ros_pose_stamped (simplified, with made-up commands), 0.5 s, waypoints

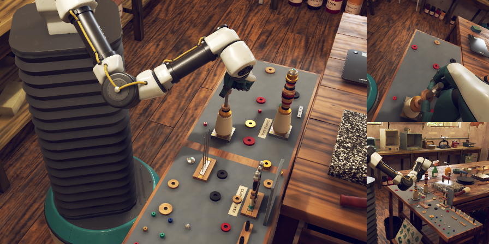R 435 -356 1038, -24 11 -96, 68 73 -9, 12, tips 17 27 106, 18 63 108, 7 45 67, -10 41 60, -21 40 54. Base. Camera 100 -1384 1895, 14 72 -67, 98 -18 1
pose: {position: {x: 0.4353, y: -0.3558, z: 1.0378}, orientation: {x: -0.366, y: -0.921, z: -0.007, w: 0.134}}
gripper: {position: 0.0116}
thumb: {thumb_x: 0.0174, thumb_y: 0.0273, thumb_z: 0.1063}
index: {index_x: 0.0176, index_y: 0.0633, index_z: 0.1081}
middle: {middle_x: 0.0067, middle_y: 0.0445, middle_z: 0.0671}
ring: {ring_x: -0.0099, ring_y: 0.0412, ring_z: 0.0597}
little: {little_x: -0.0212, little_y: 0.0401, little_z: 0.0538}
base: {forward: 0.0000, left: 0.0000, turn_left: 0.000}

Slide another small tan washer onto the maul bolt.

pose: {position: {x: 0.4351, y: -0.3556, z: 0.9809}, orientation: {x: -0.366, y: -0.921, z: -0.006, w: 0.133}}
gripper: {position: 0.0107}
thumb: {thumb_x: 0.0184, thumb_y: 0.0273, thumb_z: 0.1063}
index: {index_x: 0.0176, index_y: 0.0623, index_z: 0.1081}
middle: {middle_x: 0.0067, middle_y: 0.0445, middle_z: 0.0672}
ring: {ring_x: -0.0101, ring_y: 0.0412, ring_z: 0.0597}
little: {little_x: -0.0207, little_y: 0.0402, little_z: 0.0539}
base: {forward: 0.0001, left: 0.0001, turn_left: 0.000}
